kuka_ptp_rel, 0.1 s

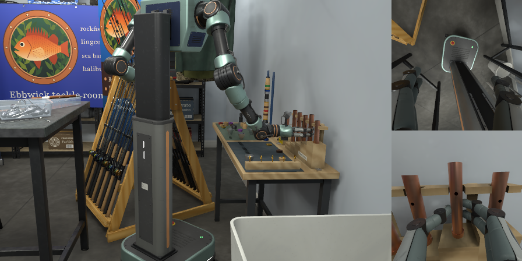R joints -26 26 64 76 55 64, 303 -628 147, 67 -74 0, -74 -67 2, 15, tips 0 -16 145, 12 16 146, -12 16 146. L joints -46 0 126 12 -86 97, 145 191 115, -10 -20 -97, 15 -97 19, 126, tips 0 75 145, 12 -74 147, -12 -74 147. Torso joints 905. Base. Camera -1236 -1199 496, 75 62 -22, 64 -77 1

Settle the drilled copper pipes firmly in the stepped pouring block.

R: PTP_REL {A1 0.26, A2 -0.10, A3 -0.52, A4 -0.34, A5 0.02, A6 0.36}
R: GRIP(0.4)
